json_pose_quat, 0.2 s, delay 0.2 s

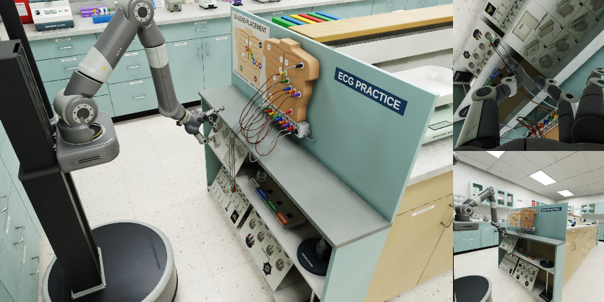R 594 120 762, 71 8 -70, 53 60 60, 22, tips 0 -23 176, 30 121 160, 0 22 178, -30 125 156. Base. Camera 135 -1157 1580, 32 77 -56, 92 -39 -2
{"arm": {"position": [0.594, 0.120, 0.762], "rotation": [0.326, 0.398, 0.832, 0.206], "gripper": 0.022, "thumb": [0.000, -0.023, 0.176], "index": [0.030, 0.121, 0.160], "middle": [0.000, 0.022, 0.178], "ring": [-0.030, 0.125, 0.156]}, "base": [0.000, 0.000, 0.000]}

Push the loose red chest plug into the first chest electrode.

{"arm": {"position": [0.605, 0.105, 0.803], "rotation": [0.331, 0.519, 0.752, 0.236], "thumb": [0.000, -0.024, 0.176], "index": [0.030, 0.126, 0.156]}}
